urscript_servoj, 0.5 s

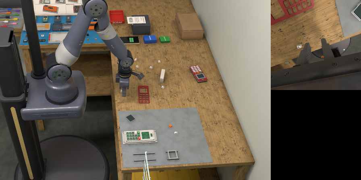R joints -6 34 117 0 29 14, 372 31 56, 0 0 -100, -13 -99 0, 29. Torso joints 535. Base. Camera 223 -1339 1410, 11 71 -70, 99 -11 4
servoj([-0.0992, 0.5889, 2.0486, -0.0052, 0.5062, 0.2365])
rq_move(187)
set_torso([0.535])
set_base([0.000, 0.000, 0.0000])

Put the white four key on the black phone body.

servoj([-0.2946, 0.6696, 2.0272, 0.0121, 0.4529, 0.4483])
set_base([0.000, 0.000, -0.0003])
